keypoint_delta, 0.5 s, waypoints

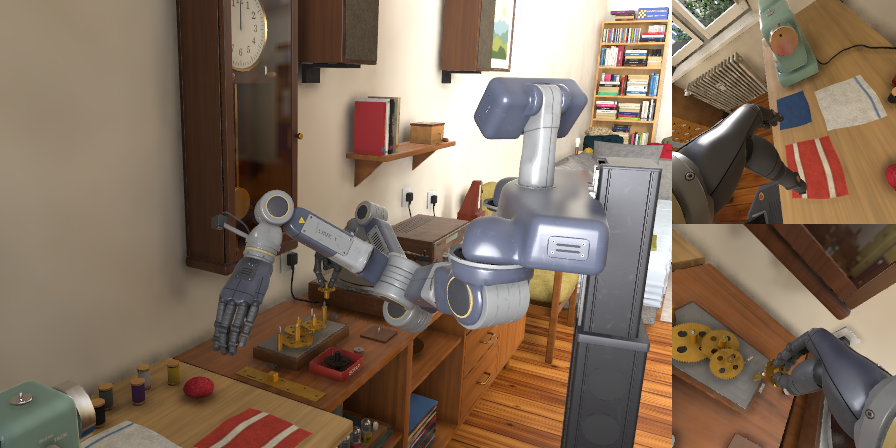R -15 557 1597, -3 100 1, -90 -3 43, 4, tips 15 36 124, 24 55 126, 6 56 125, -10 43 56, -22 41 51. L -179 461 1046, -7 99 14, 32 -11 94, 96, tips 15 12 123, 21 -106 124, 4 -106 125, -13 -107 122, -28 -104 102. Base. Camera 709, 0 24 97, 100 -2 0

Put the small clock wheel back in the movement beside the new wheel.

R463517470492500502501499498t502510497i499494498m500496498r500499501l501500501 L500500500501499501501499501t500500500 B500500500
